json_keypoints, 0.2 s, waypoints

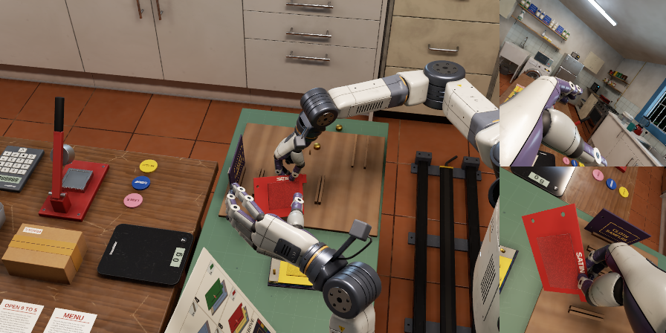R 533 -351 142, -29 13 -95, 94 -17 -31, 0, tips 20 60 115, 23 71 125, 4 65 123, -10 40 66, -21 39 60. L 532 29 487, 38 -92 -11, -88 -33 -34, 96, tips 15 12 123, 21 -106 124, 4 -106 125, -13 -107 122, -28 -104 102. Base. Camera 378 761 1304, 17 -69 -71, -98 -20 -4
{"right": {"points": [567.5, -366.6, 255.5, 523.3, -349.7, 144.8, 542.0, -353.1, 138.6], "thumb": [19.9, 59.6, 115.4], "index": [22.6, 70.7, 125.2], "middle": [4.4, 64.8, 123.3], "ring": [-9.8, 40.4, 65.9], "little": [-20.7, 39.1, 59.5]}, "left": {"points": [485.8, 138.9, 500.0, 480.9, 9.8, 467.3, 582.9, 47.9, 507.2], "thumb": [15.0, 12.0, 123.1], "index": [21.1, -105.6, 124.2], "middle": [4.0, -106.2, 125.3], "ring": [-12.6, -106.9, 121.5], "little": [-28.1, -104.4, 102.2]}, "base": [0.0, 0.0, 0.000]}

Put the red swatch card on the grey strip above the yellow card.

{"right": {"points": [568.0, -349.7, 238.4, 510.4, -311.2, 140.0, 527.3, -315.8, 130.3], "thumb": [19.0, 71.7, 107.5], "index": [21.9, 58.8, 122.2], "middle": [4.7, 56.3, 119.6], "ring": [-10.0, 40.5, 65.4], "little": [-21.1, 39.1, 60.0]}, "left": {"points": [485.8, 139.1, 499.8, 480.9, 10.0, 467.2, 582.9, 48.1, 507.1]}, "base": [0.0, -0.1, 0.000]}
